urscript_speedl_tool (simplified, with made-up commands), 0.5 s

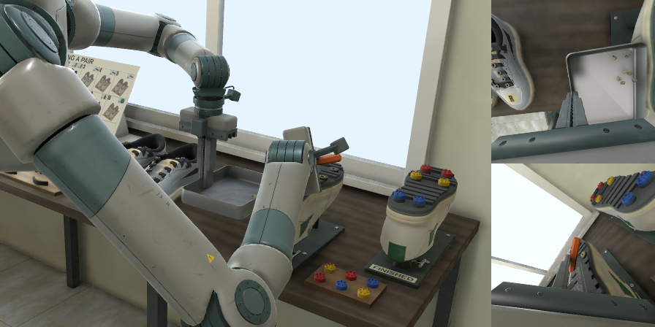R 172 415 1198, 30 31 90, 23 89 -39, 16. L -65 505 1282, 0 100 0, 85 0 -52, 2. Base. Camera 637, 2 33 94, 100 -6 0

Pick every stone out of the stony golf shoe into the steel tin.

right: speedl(in_tool([0.106, 0.031, -0.032, 0.00, 0.00, 0.00]), a=5)
right: rq_move(255)
left: speedl(in_tool([-0.001, 0.000, -0.001, -0.01, 0.01, -0.01]), a=5)
left: rq_move(255)
set_base([0.000, 0.000, 0.000])
